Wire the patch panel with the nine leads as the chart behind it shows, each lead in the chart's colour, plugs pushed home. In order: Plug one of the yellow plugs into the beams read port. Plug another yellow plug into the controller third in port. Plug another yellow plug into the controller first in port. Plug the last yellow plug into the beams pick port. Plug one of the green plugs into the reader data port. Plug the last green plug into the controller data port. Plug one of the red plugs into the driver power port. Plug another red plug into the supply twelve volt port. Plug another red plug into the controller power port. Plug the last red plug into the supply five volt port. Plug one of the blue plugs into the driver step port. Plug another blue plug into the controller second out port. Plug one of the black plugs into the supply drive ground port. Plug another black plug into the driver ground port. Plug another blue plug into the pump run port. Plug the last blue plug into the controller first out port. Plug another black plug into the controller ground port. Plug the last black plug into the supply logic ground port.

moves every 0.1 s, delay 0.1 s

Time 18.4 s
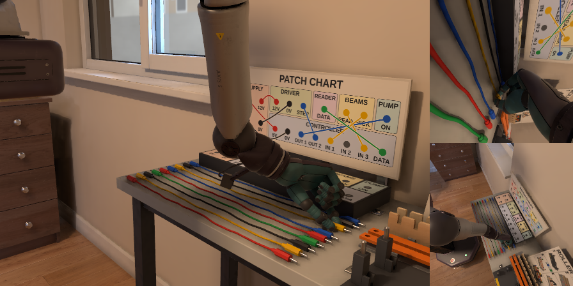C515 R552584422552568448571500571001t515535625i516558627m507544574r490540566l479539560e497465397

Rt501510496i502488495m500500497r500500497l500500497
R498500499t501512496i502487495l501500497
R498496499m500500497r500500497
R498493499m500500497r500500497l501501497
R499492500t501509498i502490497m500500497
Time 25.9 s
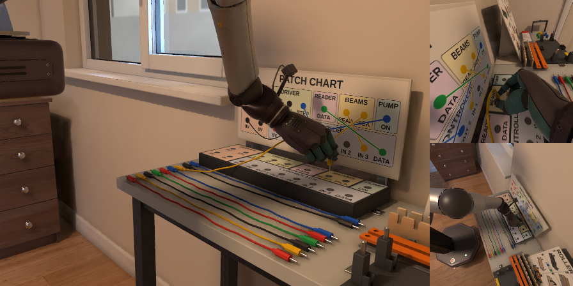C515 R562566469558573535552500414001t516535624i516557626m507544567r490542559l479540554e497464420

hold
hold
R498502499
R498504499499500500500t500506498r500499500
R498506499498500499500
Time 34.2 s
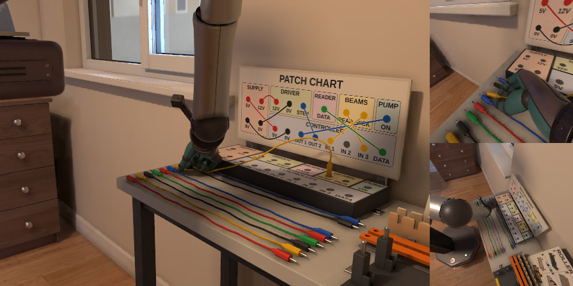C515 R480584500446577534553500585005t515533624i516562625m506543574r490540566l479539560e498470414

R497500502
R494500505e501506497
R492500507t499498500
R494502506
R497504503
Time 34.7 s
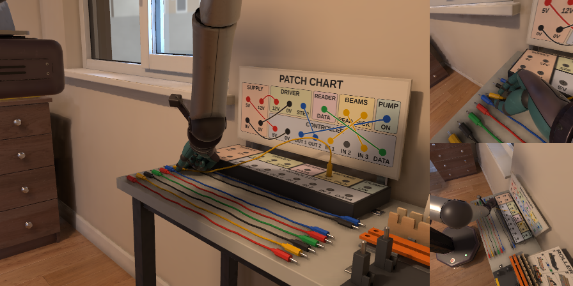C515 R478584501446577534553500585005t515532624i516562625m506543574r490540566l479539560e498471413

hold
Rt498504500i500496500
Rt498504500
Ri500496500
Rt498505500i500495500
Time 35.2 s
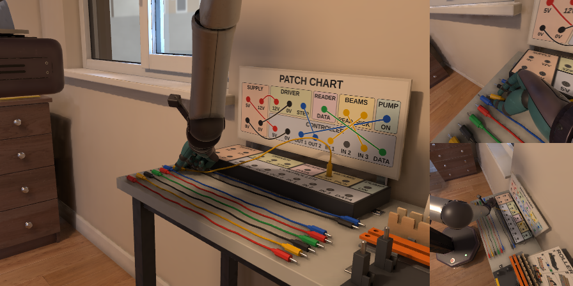C515 R478584502446577534553500585004t517533625i516560626m506543574r490540566l479539560e498472414

Rt498505500i500495500
Rt498504500
Rt499505498i501495498
Rt499509496i502491496m500500497r500500498l500501498
R498502498500500500500t499513495i502488495r500500497l501500497
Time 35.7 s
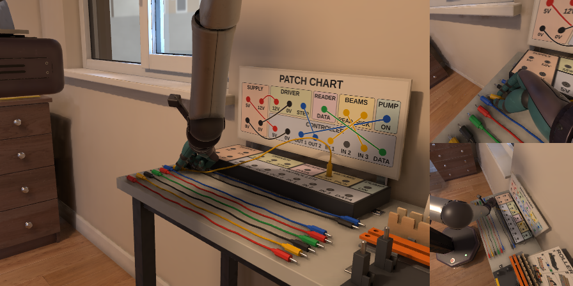C515 R478584502446577534553500585001t517534625i516557626m506543574r490540566l479539560e498472414

R498491497502501500500t499512496m500500497r500500497l501500497
R499478495504501499500m500500497r500500497l501500497
R507465493509504497500t500510497i502491497m500500497r500500497
R517461492512506496500t500506498i501495498m500500497r500500497l500500498
R529467494513510494500m500500497r500500497l500501498e496500460
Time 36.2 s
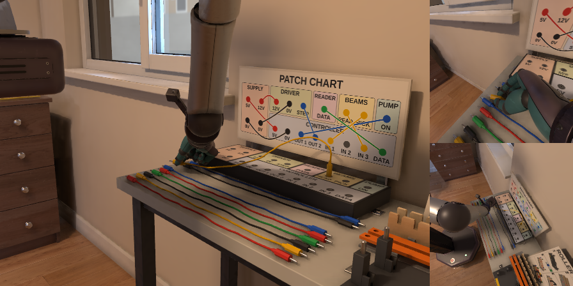C515 R478578501447576539554495584000t516535624i516556625m506544569r490540562l479539555e498469408

R537477499512512493500m500500497r500501498
R538490505509515492500t501507498i501493498m500501498l500501499
R534501509506516492500t500505499i500495499r500502499
R522513508503514493500t501506499
R511519506501510495500t501507498i501493498
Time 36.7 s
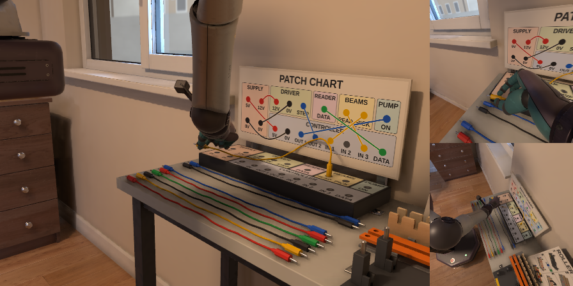C515 R494570502464573559567476570001t516535624i516557625m507544566r490541559l479540553e497473396

R504516503500506497500t501508497i502492497m500500499r499501499
Rt500505498i501495498
Rt500505499m500500501r499500500
Rr500500501
Rl500500501
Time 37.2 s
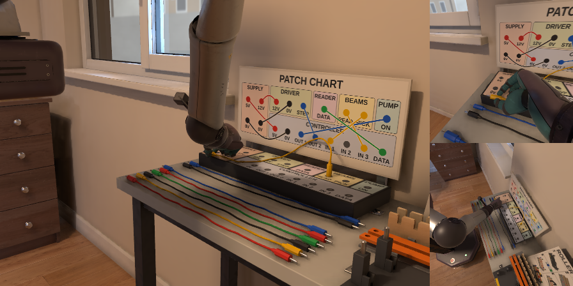C515 R498575504474573562573472563001t516535624i516557625m507545565r490542558l479541553e498478398

Ri500496499r500500501
R499502500m500499501
R499504500t501504499
R499505500r500500501l501500501
R500505500m500500501
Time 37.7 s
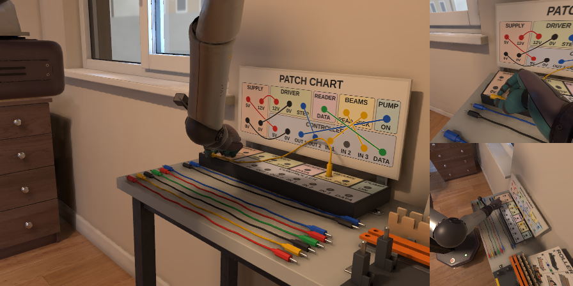C515 R497576504474573562573472563000t516535625i516557626m507544567r490542559l478541554e498479399

R499505500t500503499i501496499m500500502r500499501
Rt499502499i501497499r500499501l500499501
Rt498501500m500500502r500499502
Ri500496499l500499502
Rm500500502
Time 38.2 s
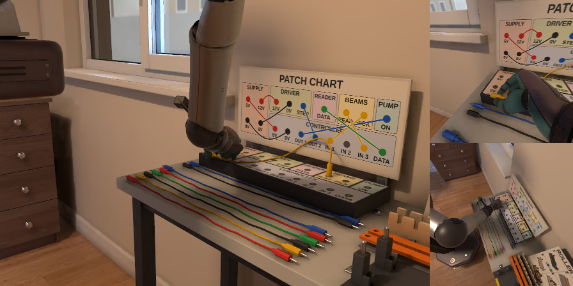C515 R498577504474573563573472563001t517535625i516559626m507544570r490541562l478539556e498480399

R500500498499500499500t499503499i500494498r500500501
R505492492498498496500t500507498i501490497m499500500l501501500
R511482485497496491500t500511496i502486495m500500497r500501498l501501498
R518474478497494486500t501510497i502489497r500500497
R520473474496492483500t500507498i501493498m500500497r500500497l500500498
R523475471495492482500t501505498i501495498m500500497r500501497l500500498
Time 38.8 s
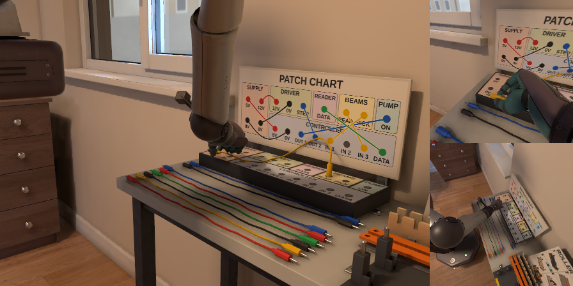C515 R501572500478577560567468566000t516535625i516557625m507544569r490541561l479540555e497473397

R523477470494492481500r500501498
R524479469494492481500m500500499r500501500e491471487
R524481469494492481500t500506499m500500501e490472486
R525482469493493481500e490475488
R525483468493494481500
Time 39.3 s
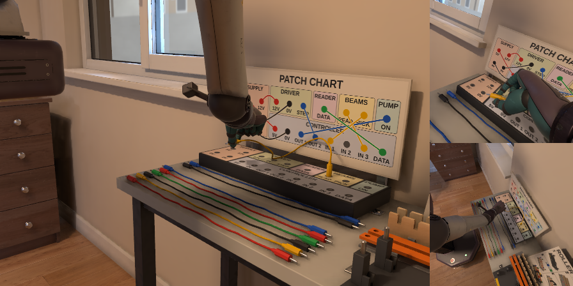C515 R513562487495586551547457577001t517534624i516557625m507544566r490542559l479540553e494458390

R525484468493495480500
R525485468493495480500
R525486469492496480500
R526487469491496481500
R526489470490497481500
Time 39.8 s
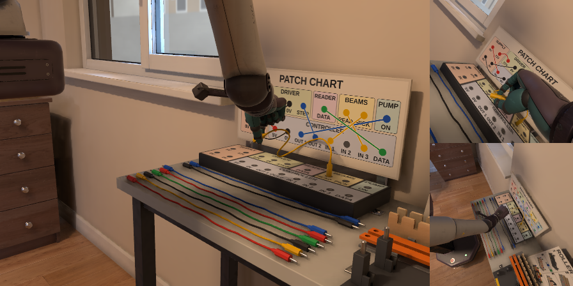C515 R526556472518589542527454585001t517535625i516557625m507544567r490542559l479540553e489447386

R526490470490497481500e491487492
R525492472489497481500
R524494474489498481500
R524496476488498482500
R524498478487499482500
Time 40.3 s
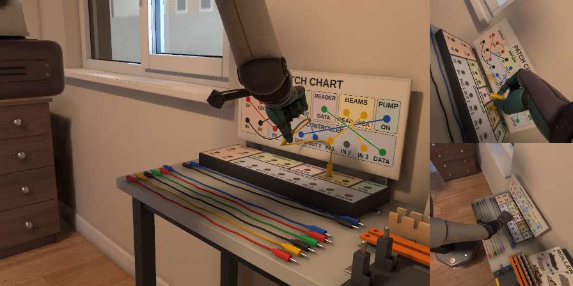C515 R540551458545585528509464593001t517535625i516557625m507544567r490542559l479540553e485441383

R523501481486499483500
R521504484486499483500
R520509487485499483500
R519515489485499484500
R517524492485500486500
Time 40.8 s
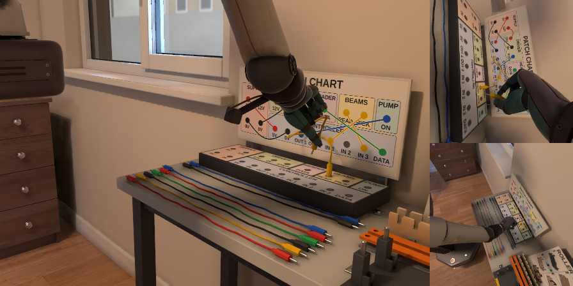C515 R551553450566574512500484599001t517534625i516557625m507544567r490542559l479540553e487442387

R514531495486500487500e515521520
R508532498490500491500t501507498i501494499e515524517
R503529499494500495500t501509497i501492498m500500499r500500499l500501500
R500518500t501510497i501491497m500501498r500500498l500501499
Rt501505498i501494498
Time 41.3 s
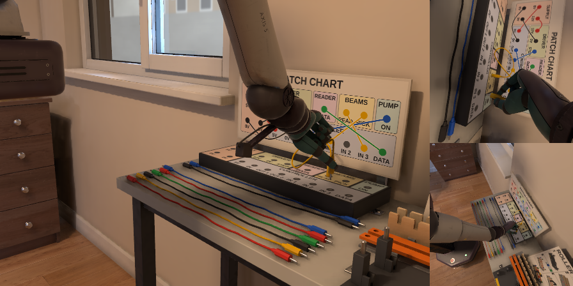C515 R556565448576565502499499600001t517535625i516558626m507544567r490542559l478540553e492449393

R499501500i501494498r499500500
Rm500499501r500500501l501500501
hold
R499500500
R499503501501499499500
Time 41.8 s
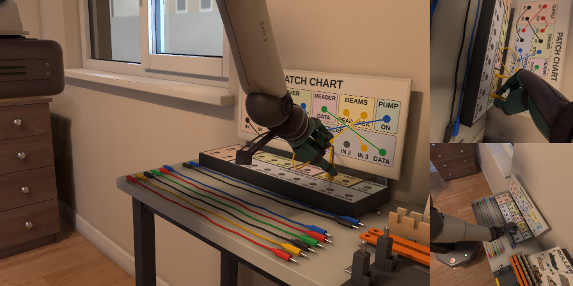C515 R556567447576565501499500600001t517534624i516557626m507544566r490542559l479541553e492451394

R499505501502500498500
R499505501502500498500
R500503500
R500503500
R499503500
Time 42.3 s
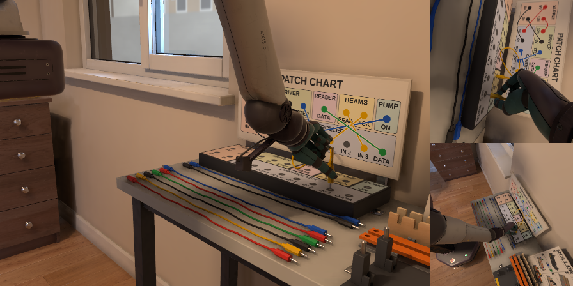C515 R557569448577563503498498600001t517534624i516557626m507544566r490542559l479541553e493454393

hold
R498501500
hold
R499500500
hold
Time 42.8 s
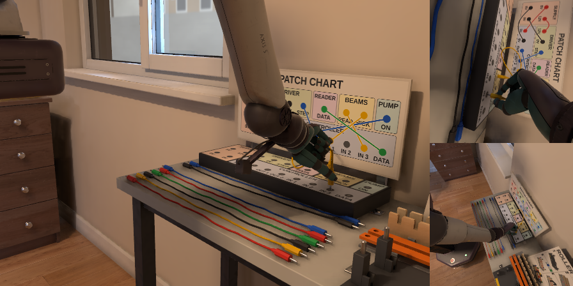C515 R557570448577563503498498600001t517534624i516557626m507544566r490542559l479541553e494455393

Rt501508498i501493498m500500501r500499501l500499501
R499500499t501513497i502488496r499500500
R499501499t502517495i503484494m500501499r500500499l500500499
R499504498m500500497r500501498l500501498
R499508498t502517494i503481493m500500497r500501497
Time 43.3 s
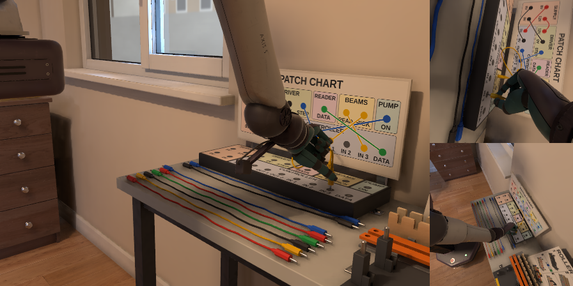C515 R557570448577563503498498600000t517536624i516557626m507544567r490542559l478540554e494455393

R498510497t502521492i503478490m500501498l500501498
R498512497t503524490i504474488m500501498
R498511497t504527488i504472486
R498511496500500501500t505530486i505469483
Rt507532484i507466481
